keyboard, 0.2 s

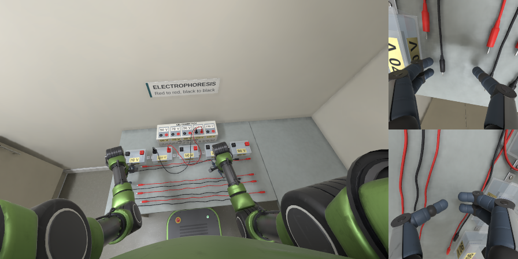R 151 932 306, -9 98 16, -46 -18 87, 17, tips 0 -18 129, 12 16 131, -12 17 130. L -406 936 266, -1 99 12, 9 12 -99, 74, tips 0 46 146, 12 -45 147, -12 -45 147. Base. Camera 1790, 0 84 55, 100 0 0

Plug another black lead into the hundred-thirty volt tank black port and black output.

R> x1 L> f8 k2 x1
